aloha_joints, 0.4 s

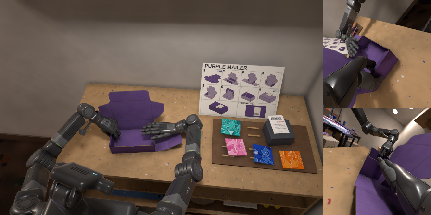R joints 62 16 -33 28 101 -93 -94, 564 -132 8, -13 46 -88, -3 88 47, 29, tips 55 105 74, 27 144 97, 4 153 102, -18 145 97, -39 123 85. L joints 61 25 -48 72 81 -83 -69, 551 114 42, 15 5 -99, 16 99 7, 4, tips 20 -40 123, 25 -61 124, 7 -57 123, -10 -43 55, -22 -42 51. Torso joints 275. Base. Camera -199 -300 1241, 62 11 -77, 12 -99 -5
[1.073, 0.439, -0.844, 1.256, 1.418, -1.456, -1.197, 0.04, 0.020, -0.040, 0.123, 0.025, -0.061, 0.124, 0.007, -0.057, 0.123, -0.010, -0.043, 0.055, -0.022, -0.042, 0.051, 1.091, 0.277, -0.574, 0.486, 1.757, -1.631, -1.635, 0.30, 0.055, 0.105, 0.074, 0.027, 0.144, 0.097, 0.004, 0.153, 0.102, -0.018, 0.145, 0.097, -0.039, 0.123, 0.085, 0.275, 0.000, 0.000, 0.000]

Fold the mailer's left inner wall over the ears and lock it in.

[1.016, 0.490, -0.804, 1.331, 1.460, -1.368, -1.110, 0.10, 0.020, -0.037, 0.123, 0.026, -0.063, 0.124, 0.008, -0.059, 0.123, -0.010, -0.044, 0.055, -0.022, -0.042, 0.051, 1.092, 0.271, -0.579, 0.469, 1.750, -1.630, -1.635, 0.31, 0.055, 0.103, 0.075, 0.027, 0.144, 0.097, 0.004, 0.153, 0.102, -0.018, 0.145, 0.097, -0.040, 0.121, 0.087, 0.275, 0.000, 0.000, 0.000]
